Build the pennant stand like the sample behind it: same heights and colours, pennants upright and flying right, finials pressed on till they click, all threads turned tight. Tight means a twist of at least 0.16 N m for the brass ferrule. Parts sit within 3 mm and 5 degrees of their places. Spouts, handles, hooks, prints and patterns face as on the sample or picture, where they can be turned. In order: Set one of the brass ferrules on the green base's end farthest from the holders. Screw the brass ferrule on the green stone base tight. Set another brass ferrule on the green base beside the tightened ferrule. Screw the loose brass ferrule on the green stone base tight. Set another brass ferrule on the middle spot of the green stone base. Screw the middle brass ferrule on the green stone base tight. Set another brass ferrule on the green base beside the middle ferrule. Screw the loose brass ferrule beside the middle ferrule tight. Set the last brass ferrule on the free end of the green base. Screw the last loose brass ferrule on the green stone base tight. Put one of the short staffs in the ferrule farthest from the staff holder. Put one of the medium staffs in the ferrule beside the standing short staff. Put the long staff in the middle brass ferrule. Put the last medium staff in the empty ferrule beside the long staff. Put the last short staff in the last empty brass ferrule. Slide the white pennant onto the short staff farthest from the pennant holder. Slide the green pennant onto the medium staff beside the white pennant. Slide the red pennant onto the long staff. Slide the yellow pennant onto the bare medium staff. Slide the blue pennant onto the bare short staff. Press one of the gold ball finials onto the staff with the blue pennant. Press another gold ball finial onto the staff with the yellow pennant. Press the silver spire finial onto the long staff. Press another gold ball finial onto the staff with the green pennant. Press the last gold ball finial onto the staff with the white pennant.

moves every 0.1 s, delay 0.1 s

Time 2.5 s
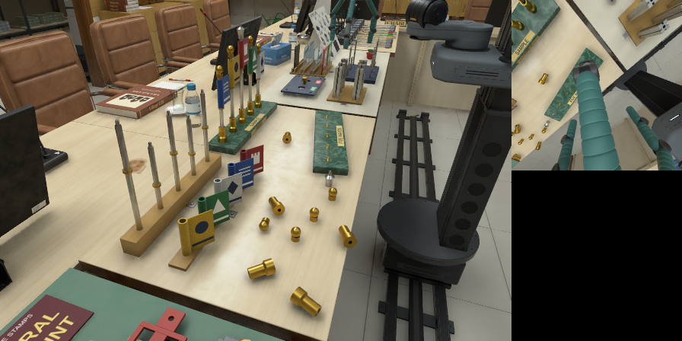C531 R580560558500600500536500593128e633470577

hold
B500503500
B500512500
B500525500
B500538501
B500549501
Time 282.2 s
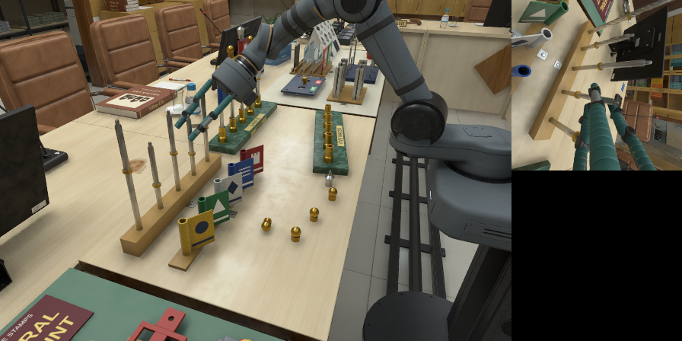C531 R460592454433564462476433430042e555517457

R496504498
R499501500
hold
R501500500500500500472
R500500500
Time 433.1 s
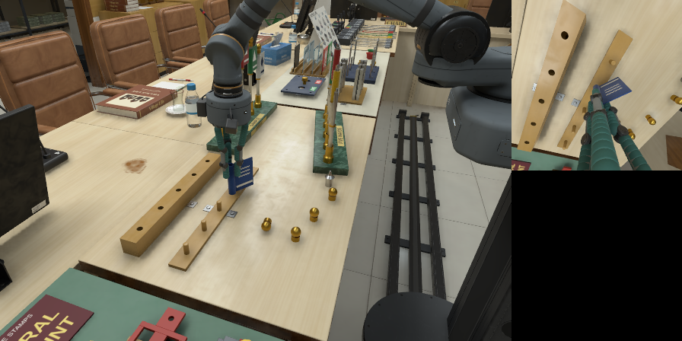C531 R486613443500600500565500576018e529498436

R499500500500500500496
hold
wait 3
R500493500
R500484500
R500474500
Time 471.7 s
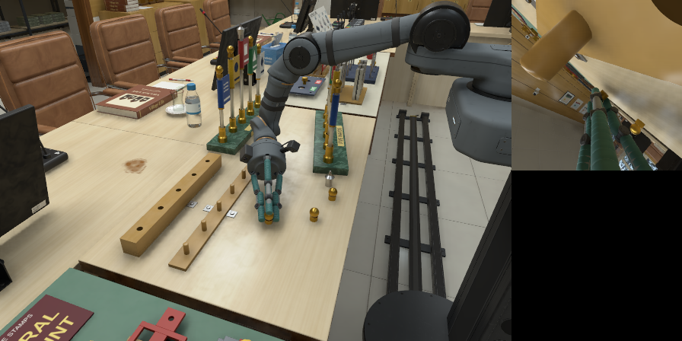C531 R509624414500529404500596529021e532550474

hold
R500500500500500500512
hold
hold
hold
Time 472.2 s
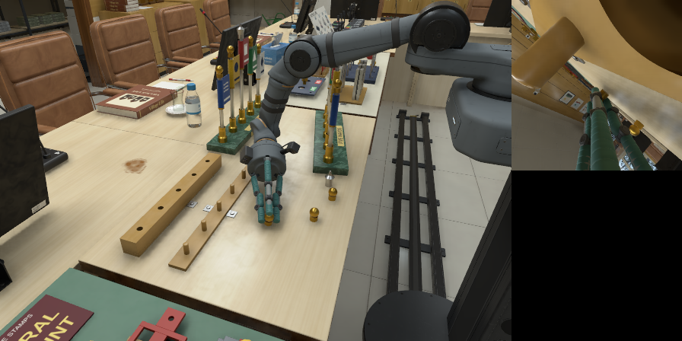C531 R509625414500529404500596529026e533551474

hold
hold
R500497509
R500494519501500500506
R500492525504500500500
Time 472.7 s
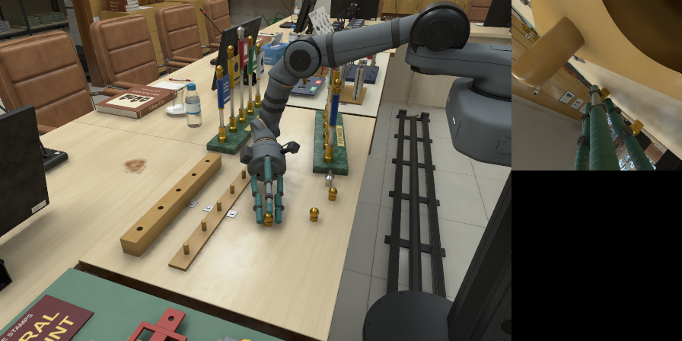C531 R509624416500529404500596529033e533550477

R500492521507500499500
R499493510512500499500
R500495499517500499500
R500496493520500499500
R501497493520500499500
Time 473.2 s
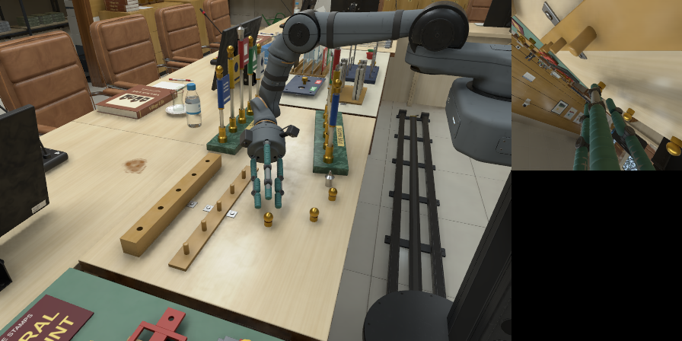C531 R509621423500545411501589545040e531534478

R501497494519501499500
R500496494519501499500
R500496494520501498500
R500496494520500498500
R500496494519500499500
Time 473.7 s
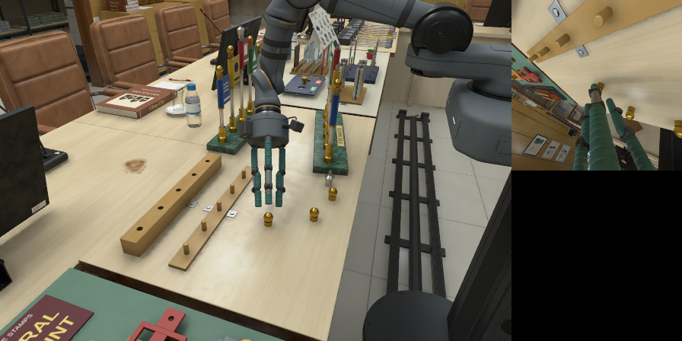C531 R509618419500576435505564576040e529505459

R500496494519501499500
R500497494520501499500
R500496494520501499500
R500496494520501500500
R501495495520501500500
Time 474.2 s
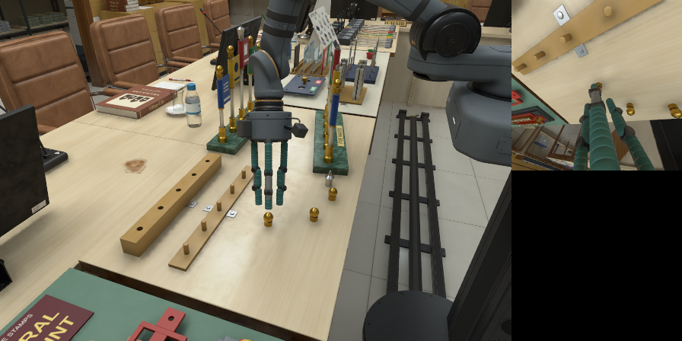C531 R509616416500593463508537593040e532494441

R500495495519501499500
R499496495518501500500
R499497497515501500500
R500498498511501500500
R500499500506501500500
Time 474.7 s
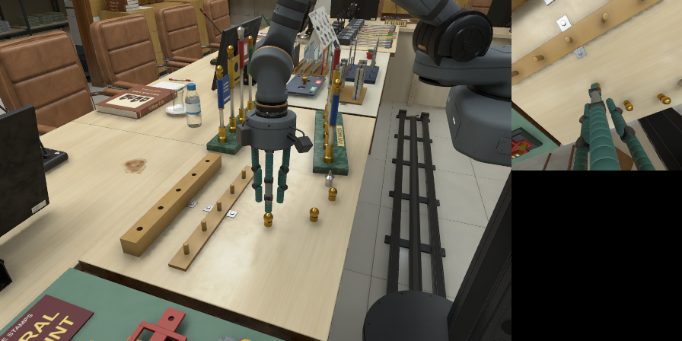C531 R509614413500600496510504599040e536487418

R500500500503500500500
hold
hold
hold
R500505501
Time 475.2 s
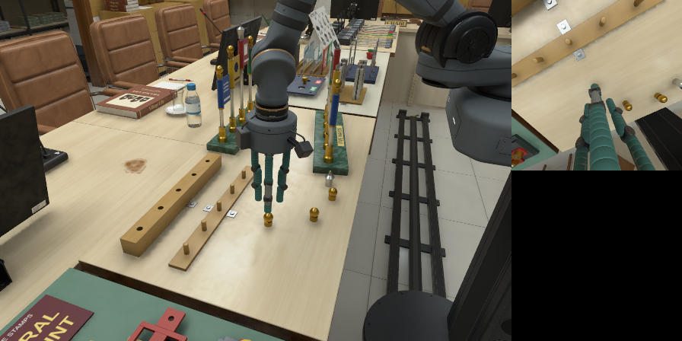C531 R509614413500600500510500599040e536487417

R500510501
R500516502
R500521501
R500520501500501500500
R500517500
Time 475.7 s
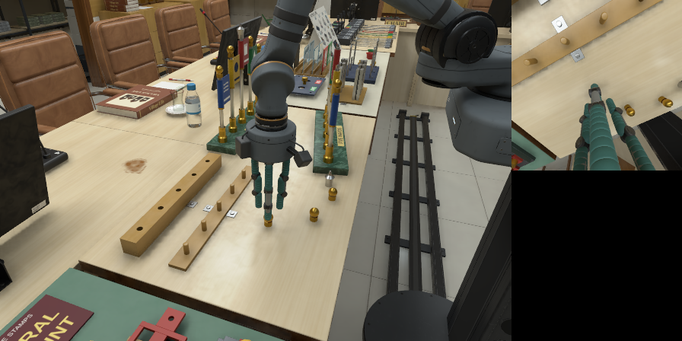C531 R509621414500600500510500599040e532494416

R500512500500500500500
R501509500
R500505500
hold
hold
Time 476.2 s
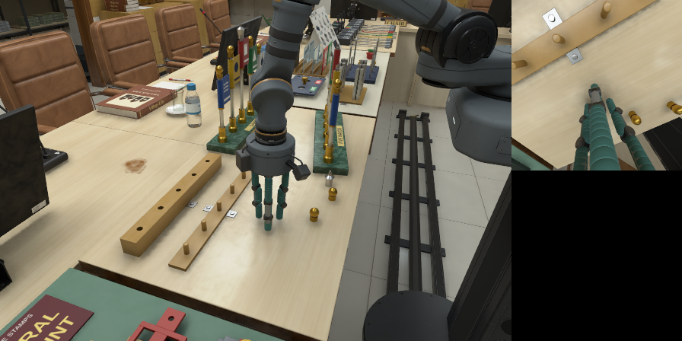C531 R509627414500600500511500599040e530497416

R500499500500500500470
hold
hold
hold
hold
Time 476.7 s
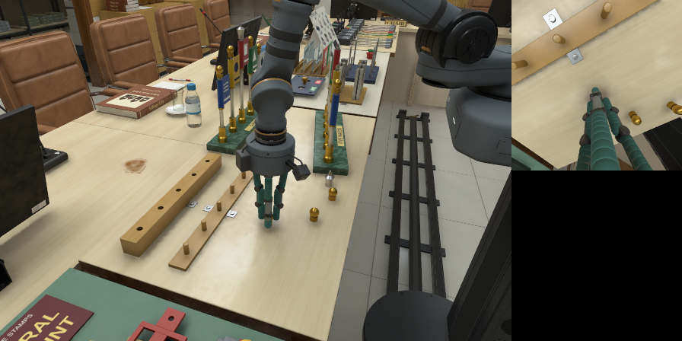C531 R509626414500600500511500599022e530497416

hold
hold
hold
hold
hold
R500491500
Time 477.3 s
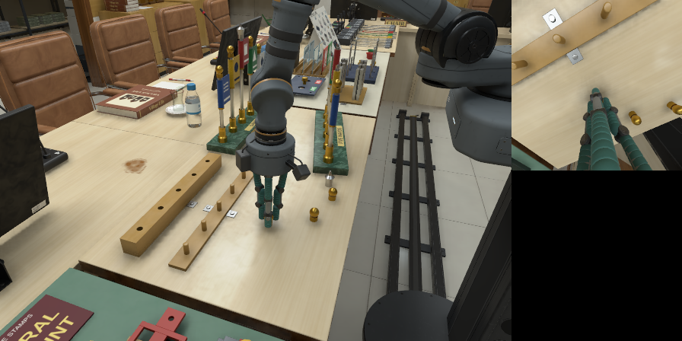C531 R509626414500600500511500599020e530497416

R500480501
R503469506500499500500
R508462513500497500500
R514461525500495499500
R520465534500493499500
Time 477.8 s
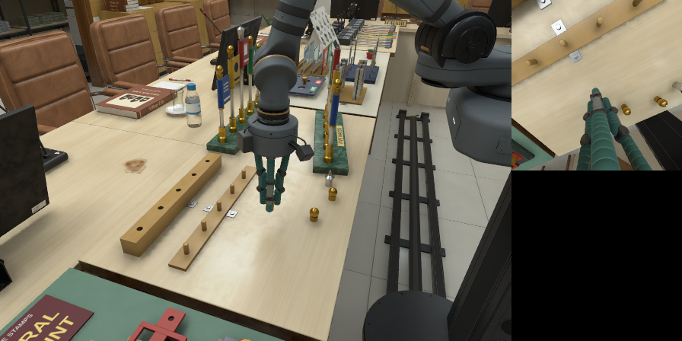C531 R511614416499600500509500600020e536487419

R523467539500492499500
R523467539500492499500
R523467538500492499500
R522468538501492499500
R522468539501493499500
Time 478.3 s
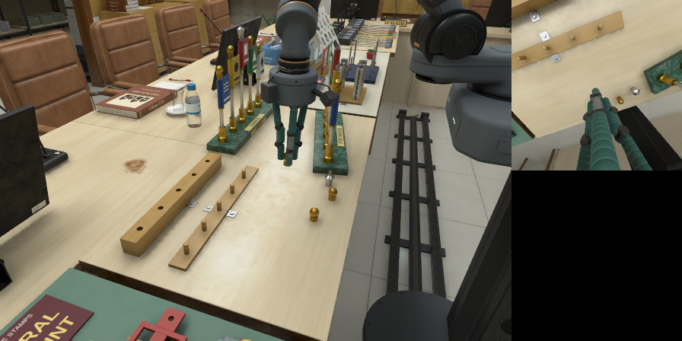C531 R523594437499600499493501600020e556469437

R523467539501493499500
R523467539500492499500
R522467539500492498500
R522468539500492498500
R522468540501492499500
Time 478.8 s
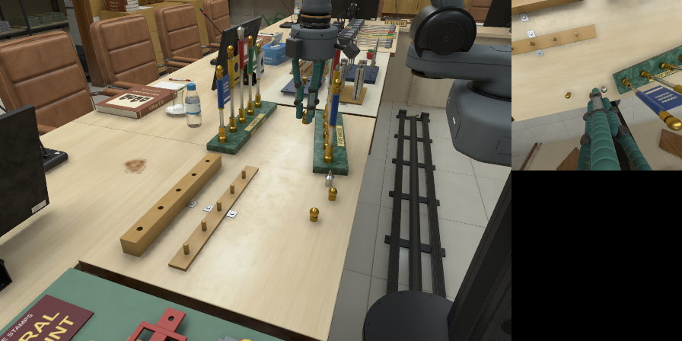C531 R535576458500600500479500598020e578461447

R522467539501492499500
R522466539500492499500
R522467539500492499500
R522468540500492499500
R522467539500492499500
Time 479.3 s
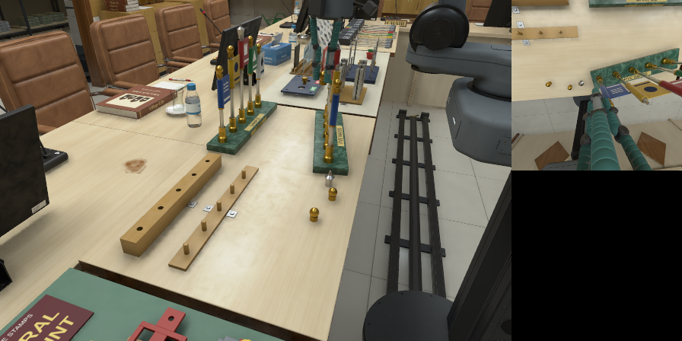C531 R547559478500600500465500594020e595459453

R522467538500493499500
R520471537501493499500
R518479533501493499500
R511494521500494499500
R505507510500496500500
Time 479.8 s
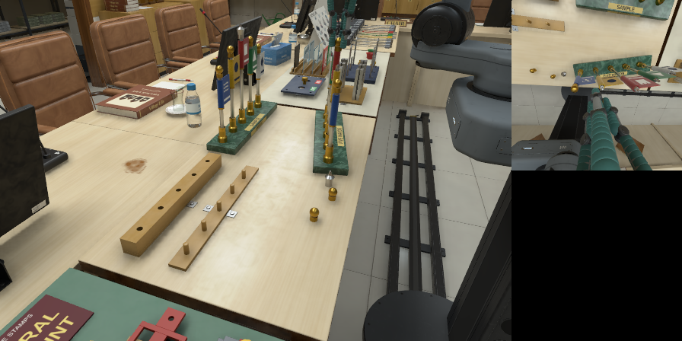C531 R558544496500600500453500588020e602459460

R501509503
R500505500501499500500
hold
hold
hold
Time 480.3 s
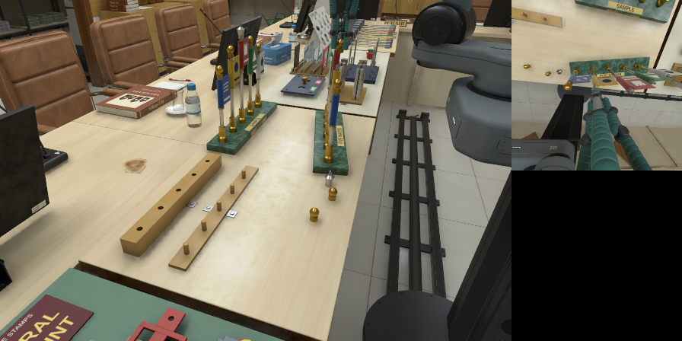C531 R559547498500600501450500587020e602459460

R499501500
R499503500
R500505500
R500506501
R500506501501500500500
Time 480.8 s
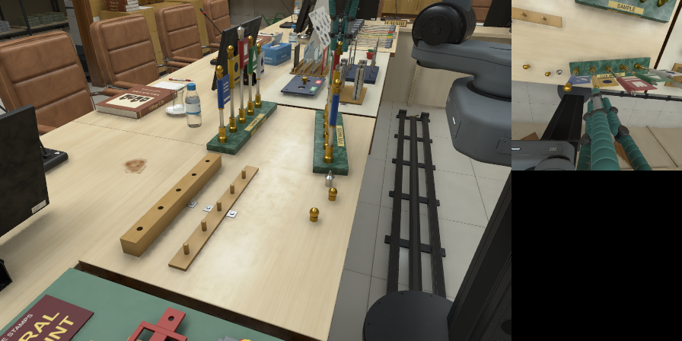C531 R558549498500600500450500587020e601459460

R500506501
R499505500
R499505500501500500500
R500506501
R500506500
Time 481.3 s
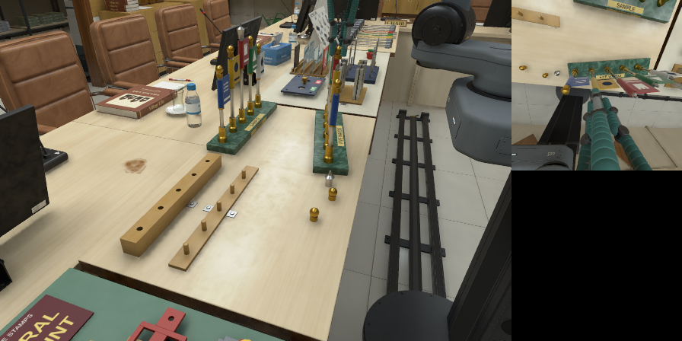C531 R558552498501600502450498587020e600459461

R500505500
R500505500
R500505500
R501505500
R500505500
